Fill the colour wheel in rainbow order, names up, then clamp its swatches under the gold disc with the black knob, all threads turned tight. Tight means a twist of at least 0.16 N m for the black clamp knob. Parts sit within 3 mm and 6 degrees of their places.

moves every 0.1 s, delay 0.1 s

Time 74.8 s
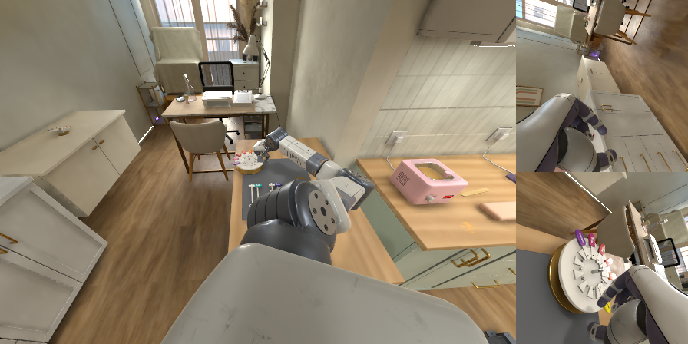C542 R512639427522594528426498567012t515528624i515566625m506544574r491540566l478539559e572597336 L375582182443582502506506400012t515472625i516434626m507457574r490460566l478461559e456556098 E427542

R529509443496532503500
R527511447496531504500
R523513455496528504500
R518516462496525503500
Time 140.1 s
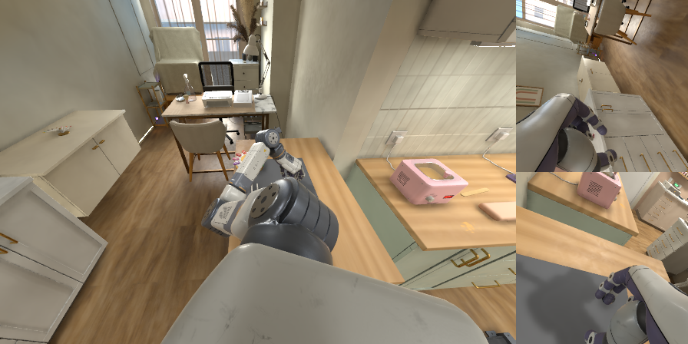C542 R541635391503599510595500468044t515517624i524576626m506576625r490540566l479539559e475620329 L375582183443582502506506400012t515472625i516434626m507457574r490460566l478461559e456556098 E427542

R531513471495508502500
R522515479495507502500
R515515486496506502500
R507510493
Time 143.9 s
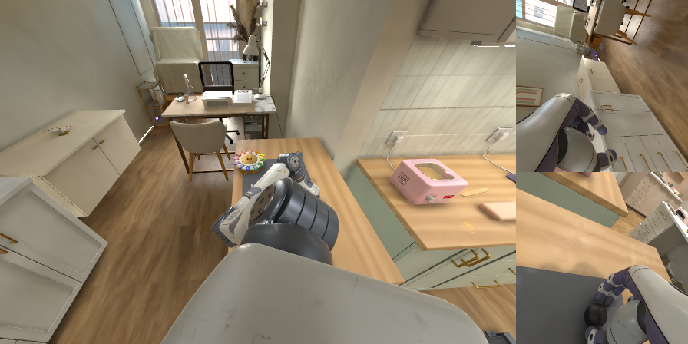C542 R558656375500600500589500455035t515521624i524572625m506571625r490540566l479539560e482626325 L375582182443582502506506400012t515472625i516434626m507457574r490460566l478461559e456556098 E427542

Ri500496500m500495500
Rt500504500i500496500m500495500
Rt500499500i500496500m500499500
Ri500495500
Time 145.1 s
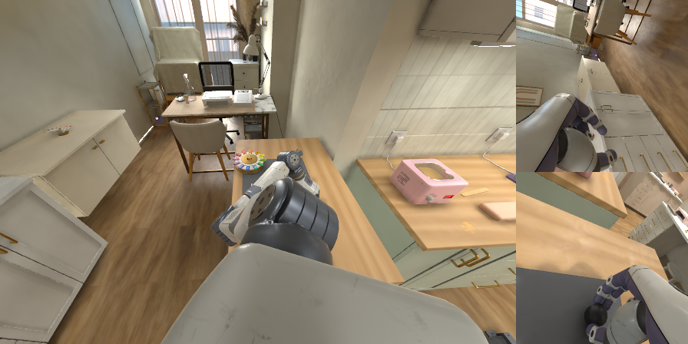C542 R558653376500600500590500455026t515525624i523566626m506566626r490540561l479539556e481625326 L375582182443582502506506400012t515472625i516434626m507457574r490460566l478461559e456556098 E427542

R487486512500481500500m500495498l500501498
R482485517500474500500r500501497l500501498e497505488
R476483523500468500500t500509498l500501498e497506486
R472483528500464500500r500501498l500501498e498505488
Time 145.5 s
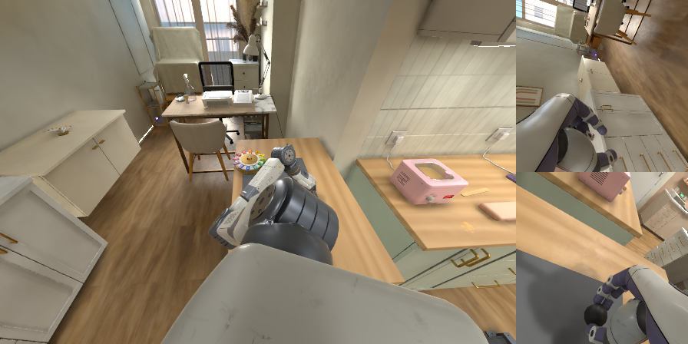C542 R552647382500600500598500483026t516525624i523566625m506565625r490540558l479540553e480626323 L375582182443582502506506400012t515472625i516434626m507457574r490460566l478461559e456556098 E427542

R470484530500462500500e499504491
R469485531500462500500t500510498i500496499m500494498r500501499l500501499e502504494
R468486532500461500500t500512498i500495499
R468487532500461501500r499501499
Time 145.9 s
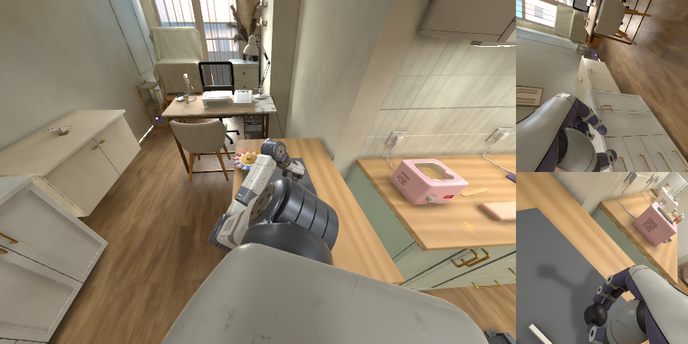C542 R540640394501600500594499535025t515525624i524566625m506565625r490541557l478542551e480628320 L375582183443582502506506400012t515472625i516434626m507457574r490460566l478461559e456556098 E427542

R468488532501462501500t500512497i499495499r499501499
R468489532501462500500
R468490532500461500500
R468491533500461500500
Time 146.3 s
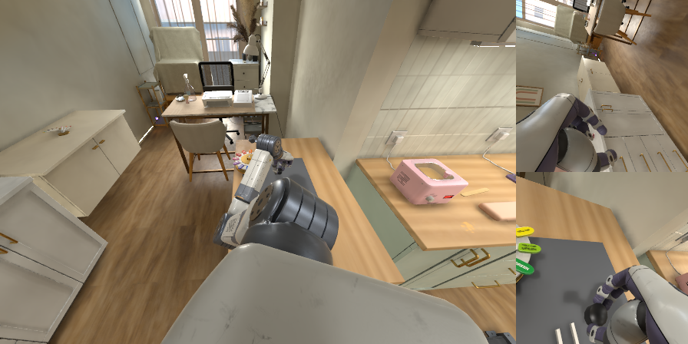C542 R527635407501600500563499578025t515525624i524566625m506565625r490542556l478542551e482628321 L375582183443582502506506400012t515472625i516434626m507457574r490460566l478461559e456556098 E427542

R468492533500461501500
R469493532500462501500
R470494531500462501500
R470495531500462501500
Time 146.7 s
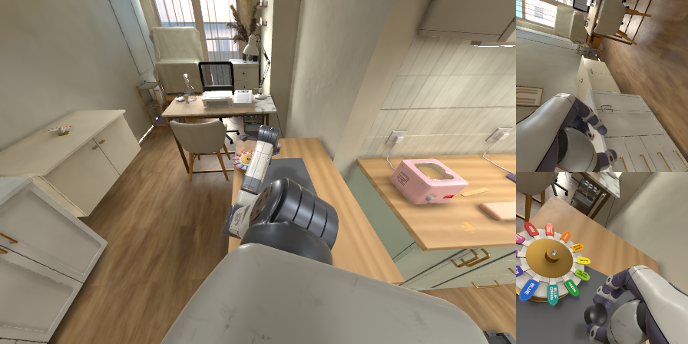C542 R514632420501600500513500599025t515525624i524566625m506565625r490542556l478542551e488626329 L375582182443582502506506400012t515472625i516434626m507457574r490460566l478461559e456556098 E427542

R471497530500461501500
R471498529500461501500
R473501528500461501500
R474503527500462501500
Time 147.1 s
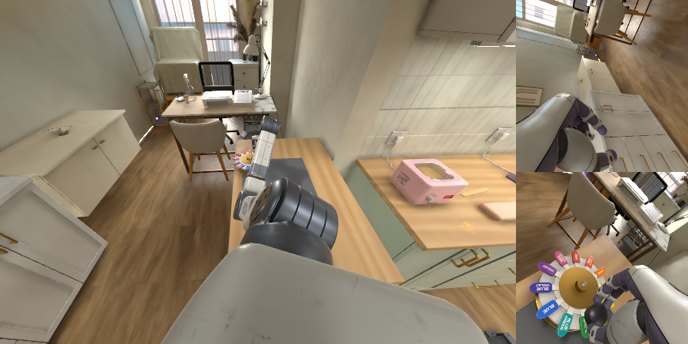C542 R501631432501600500460501591025t515525624i524566625m506565625r490542556l478542551e496621340 L375582182443582502506507400012t515472625i516434626m507457574r490460566l478461559e456556098 E427542

R478506524500464501500
R481509520500466501500
R487512514500470501500
R492513508500476501500
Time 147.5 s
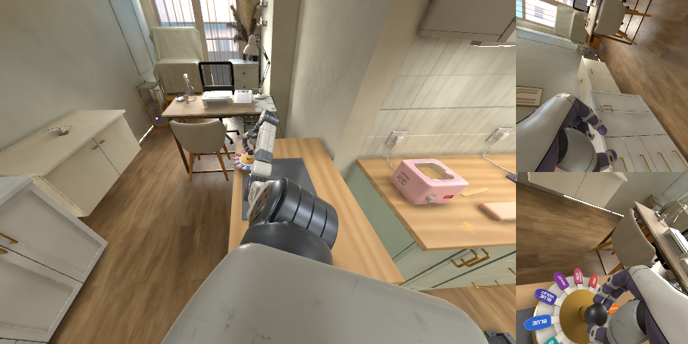C542 R493634441501600500421501561025t515525624i524566625m506565625r490542556l478542551e504612351 L375582182443582502506507400012t515472625i516434626m507457574r490460566l478461559e456556098 E427542

R497510504500485501500
R499505501500493501500
hold
R500500500
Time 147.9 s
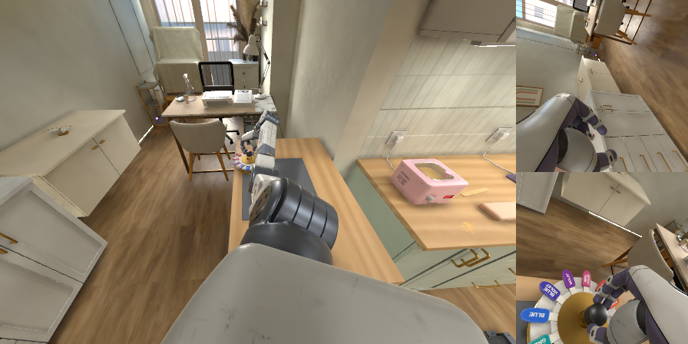C542 R491638442500600500410500545025t515525624i524566625m506565625r490542556l478542551e508606356 L375582182443582502506506400012t515472625i516434626m507457574r490460566l478461559e456556098 E427542

hold
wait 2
R501501500
R501502499501500500500
R500503499
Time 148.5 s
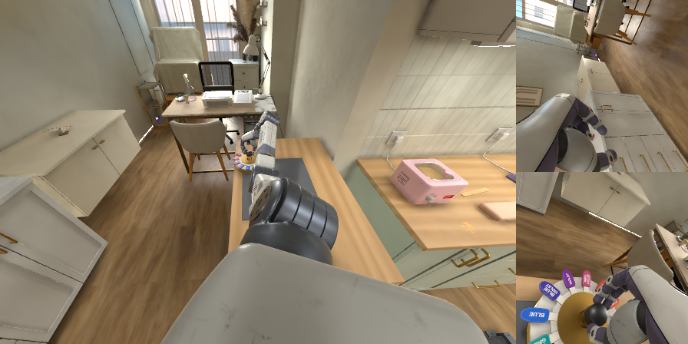C542 R491638442500600500411500545025t515525624i524566625m506565625r490542556l478542551e508606356 L375582182443582502506506400012t515472625i516434626m507457574r490460566l478461559e456556098 E427542

R500504500
R500504500
R500504500
hold
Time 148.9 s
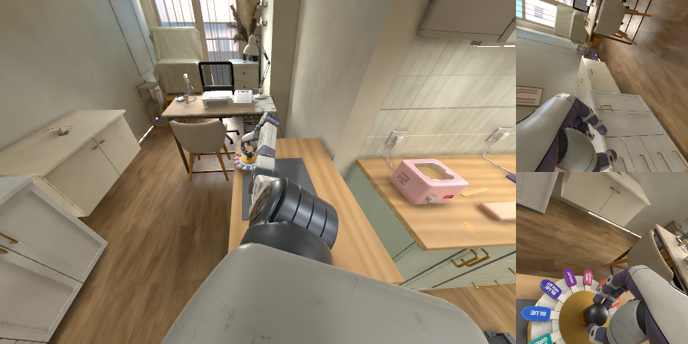C542 R491639442500600501411500545025t515525624i524566625m506565625r490542556l478542551e508607355 L375582183443582502506506400012t515472625i516434626m507457574r490460566l478461559e456556098 E427542

hold
hold
R500501501500524500500t501510498r500501500
R500501501499549500500t501509498e470528471
R500500500500562501500t501508498i499496499m500495498
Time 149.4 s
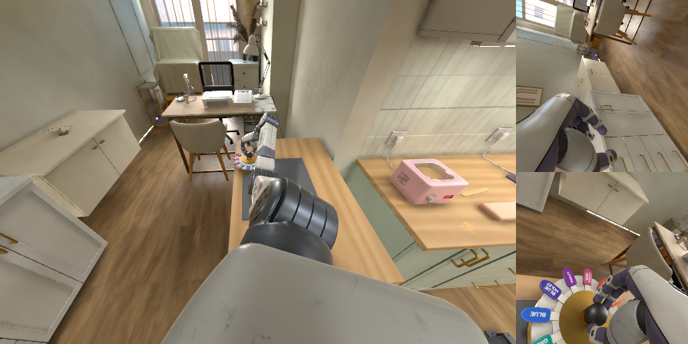C542 R491640442501600501416500554025t515525624i524566625m506565625r490542556l478542551e506609353 L375581182443582502506506400012t515472625i516434626m507457574r490460566l478461559e455556098 E427542

R499500500500563500500
R500501500500563500500t501508499
R500501500500564500500
R500500500500563499500t501507499i499497499
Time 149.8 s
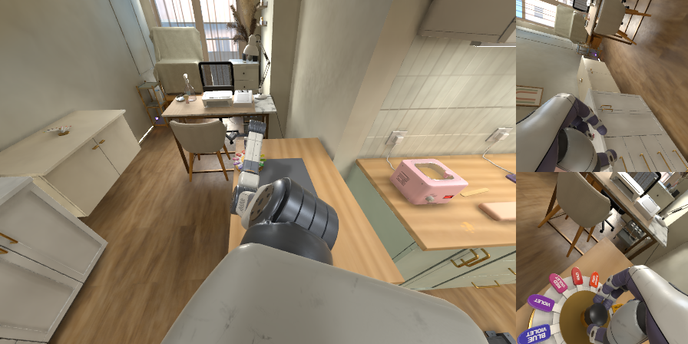C542 R492640442499600500486500599025t515525624i524566625m506565625r490543556l478542551e491618342 L375582183443582502506506400012t515472625i516434626m507457574r490460566l478461559e456556098 E427542

R499500500500563499500
R499501500500563499500
R500500500500562499500
R500500500500554499500
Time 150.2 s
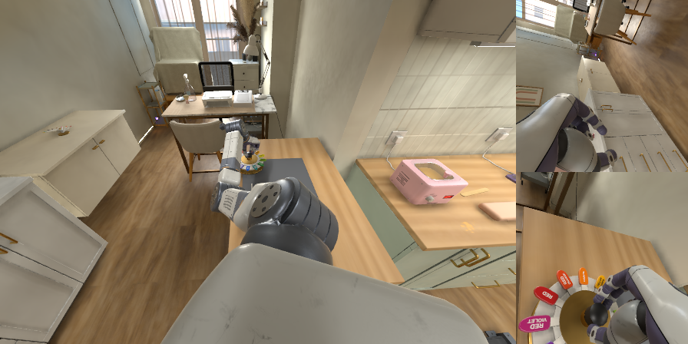C542 R491640442499600500567501574025t514525624i523566625m506565625r490543556l478542551e478610342 L375582183443582502506506400012t515472625i516434626m507457574r490460566l478461559e456556098 E427542

R500500500500545499500
R500500500500539500500t502506499m500496499r500500501l500500501
R500500500499527500500t501503500i500499500m500498500r500500501
R500500500499511500500t500499500i500501500m500501500r500500499l500500499
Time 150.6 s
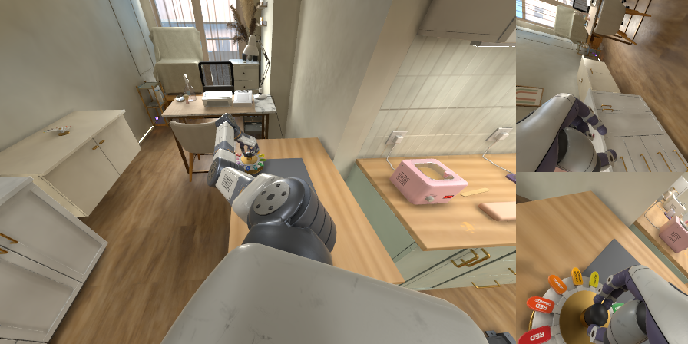C542 R491640442500600501599500517025t514525624i523566625m506565625r490543556l478542551e478594354 L375582183443582502506506400012t515472625i516434626m507457574r490460566l478461559e456556098 E427542

R500500500500490500500t500497500i500503500m500503500r500500499l500500499
R499500500500473500500t500496500i500505500m500505500
R500500500500463499500t501495500i500506500m500508500r500500503l501498502
R500500500500454500500t501497500r500499504l501499503
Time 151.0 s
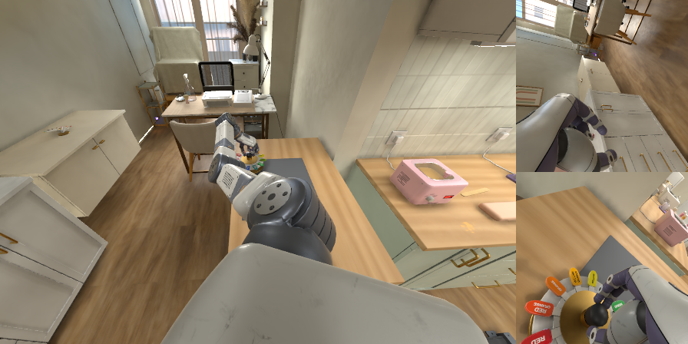C542 R491640442500600500597500523031t514522625i523569625m506569626r490543556l478542551e478596353 L375582182443582502506506400012t515472625i516434626m507457574r490460566l478461559e456556098 E427542

R500501500500445500500t501499500m500503500r500498507l501498506
R501500500500440500500l500500504
R501499500501439499500r500500503l500500502
R501499500501438499500r500500502l500500502
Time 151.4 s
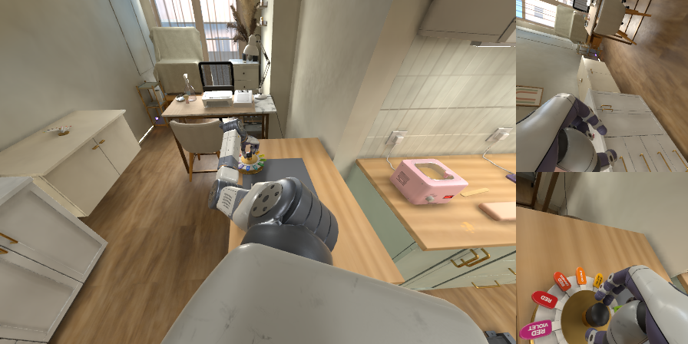C542 R491640442499600500558501582039t515519625i523573625m506574626r490541563l478540556e478611341 L375582183443582502506506400012t515472625i516434626m507457574r490460566l478461559e456556098 E427542

R500501500500438499500r500500502
R500500501500438500500
R500500500500437501500l501500501
R500500500499438501500r500499501
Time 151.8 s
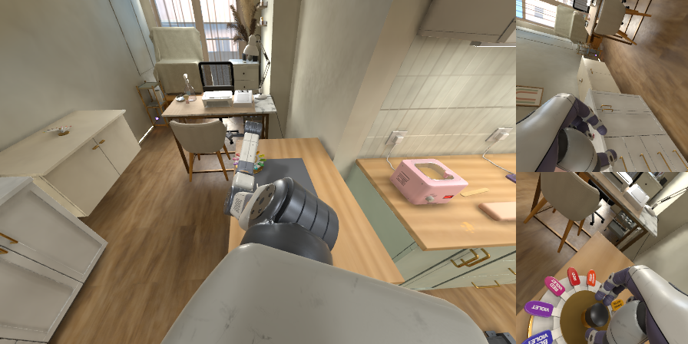C542 R491640442501600500475500597039t515520625i523573625m506574626r490541565l478540558e491617343 L375582183443582502506507400012t515472625i516434626m507457574r490460566l478461559e456556098 E427542

R500500500499438500500t500503500i500499501m500497500l501499501
R500499500499443500500t500512500i500489501m500488500e533462536
R500499499499451501500i500488500
R499499499499458501500t501505499i500497499m500498499r500500499
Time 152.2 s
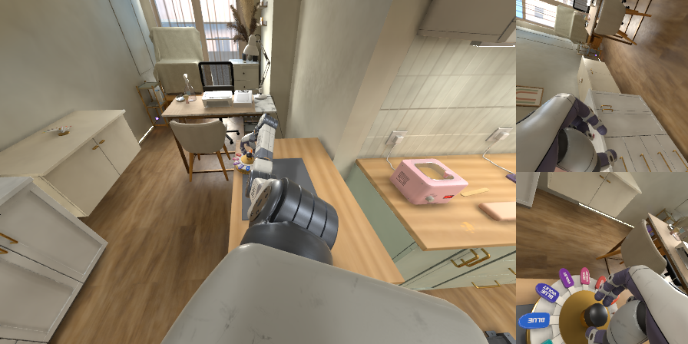C542 R491640442501600501411501546033t515523625i523571626m506570626r490540566l479539559e507607355 L375582182443582502506507400012t515472625i516434626m507457574r490460566l478461559e456556098 E427542

R500500499499470501500t500507497i500501498m500501498r500500497l500500498
R501500499500485501500i500502499
R500500500500506500500t499511498i500496499m500495499r500500497l501500497
R499499500500524500500r500500497
